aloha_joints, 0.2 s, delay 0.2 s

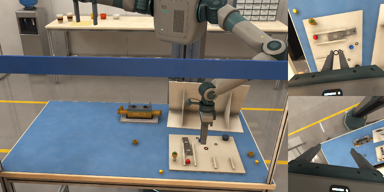R joints 112 80 -80 127 -67 112 -128, 384 -435 519, 0 0 -100, 0 100 0, 128. L joints 63 60 -94 102 -111 66 -14, 519 399 78, 0 1 -100, -87 -49 -1, 21. Torso joints 930. Base. Camera 1619 789 889, -74 -49 -45, -55 83 0
[1.098, 1.054, -1.641, 1.779, -1.932, 1.156, -0.242, 0.16, 1.949, 1.396, -1.394, 2.211, -1.170, 1.961, -2.241, 1.00, 0.930, 0.000, 0.000, 0.000]

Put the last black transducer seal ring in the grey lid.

[1.087, 0.908, -1.634, 1.939, -2.028, 1.275, 0.055, 0.15, 1.948, 1.398, -1.394, 2.212, -1.170, 1.960, -2.242, 1.00, 0.930, 0.000, 0.000, 0.000]
